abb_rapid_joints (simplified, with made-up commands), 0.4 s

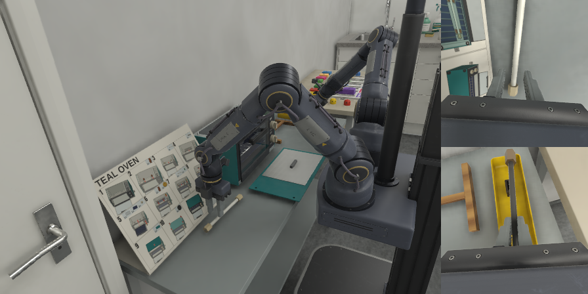R joints 82 28 34 101 19 12 -70, 419 -581 36, 63 -13 -77, -20 -98 0, 9. L joints 29 29 9 102 -33 46 -94, 432 375 15, 0 0 -100, -100 8 0, 32. Torso joints 442. Base. Camera -62 1040 667, 50 -74 -45, -85 -52 -9
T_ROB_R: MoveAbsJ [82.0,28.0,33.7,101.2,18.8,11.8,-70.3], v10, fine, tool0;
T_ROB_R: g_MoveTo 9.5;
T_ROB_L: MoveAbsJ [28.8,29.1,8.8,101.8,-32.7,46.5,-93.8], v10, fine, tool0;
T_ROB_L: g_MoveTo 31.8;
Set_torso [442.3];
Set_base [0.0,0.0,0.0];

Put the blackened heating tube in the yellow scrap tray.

T_ROB_R: MoveAbsJ [84.3,35.3,35.8,100.1,17.3,7.0,-73.6], v150, fine, tool0;
T_ROB_R: g_MoveTo 0.2;
Set_base [0.0,-0.1,0.0];
